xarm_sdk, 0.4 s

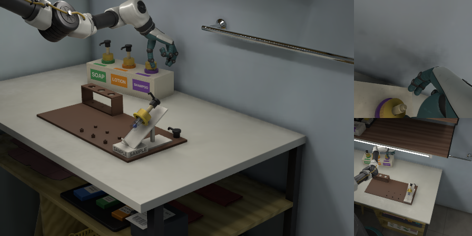R 460 -725 920, 0 0 -100, 38 -93 0, 44, tips 13 17 124, 24 76 125, 6 76 125, -10 40 66, -22 39 59. Base. Camera -1547 -654 1469, 93 -6 -35, -6 -100 0
arm.set_servo_cartesian([459.8, -724.9, 920.2, -179.9, 0.0, 22.3])
arm.set_gripper_position(388)
arm.move_thumb(13.5, 17.1, 124.3)
arm.move_index(23.6, 75.6, 125.5)
arm.move_middle(6.5, 76.5, 124.8)
arm.move_ring(-9.9, 39.9, 66.0)
arm.move_little(-21.6, 39.1, 59.1)
base.move(0.0, 0.0, 0.0)

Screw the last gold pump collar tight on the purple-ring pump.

arm.set_servo_cartesian([469.9, -701.0, 921.0, -180.2, -0.2, 22.8])
arm.set_gripper_position(392)
arm.move_thumb(16.0, 17.2, 124.2)
arm.move_index(23.6, 75.6, 125.4)
arm.move_middle(6.4, 76.5, 124.8)
arm.move_ring(-10.0, 40.5, 65.6)
arm.move_little(-21.2, 39.3, 58.4)
base.move(0.0, -0.1, 0.0)
